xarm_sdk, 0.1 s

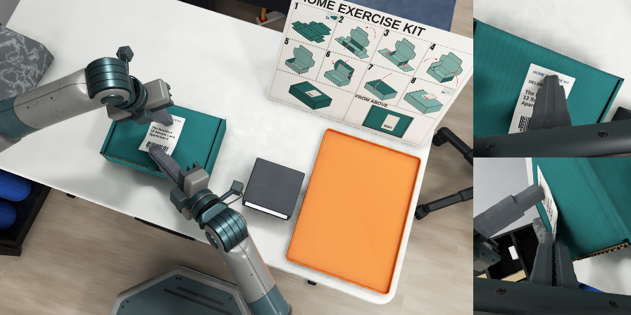R 510 172 835, 46 84 -29, -50 -2 -87, 2. L 597 181 829, 16 -20 -97, 52 -81 26, 0. Base. Camera 317 -93 1767, 25 9 -96, 33 -94 0
right.set_servo_cartesian([510.5, 172.5, 835.5, -108.3, 24.3, -36.5])
right.set_gripper_position(15)
left.set_servo_cartesian([596.6, 180.5, 828.8, 165.1, -1.2, 33.2])
left.set_gripper_position(0)
base.move(0.0, 0.0, 0.0)

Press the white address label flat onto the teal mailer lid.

right.set_servo_cartesian([509.7, 172.7, 837.3, -108.3, 24.5, -36.4])
right.set_gripper_position(101)
left.set_servo_cartesian([595.9, 179.9, 822.8, 165.5, -0.9, 33.1])
left.set_gripper_position(2)
